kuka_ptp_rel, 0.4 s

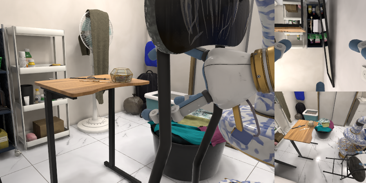R joints -81 46 34 90 -88 103 75, 170 524 803, 95 9 -29, 6 88 47, 110, tips 0 -63 147, 55 31 147, -54 31 147. Torso joints 274. Base. Camera -40 821 875, 66 -72 -21, -73 -68 2

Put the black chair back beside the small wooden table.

GRIP(111.1)
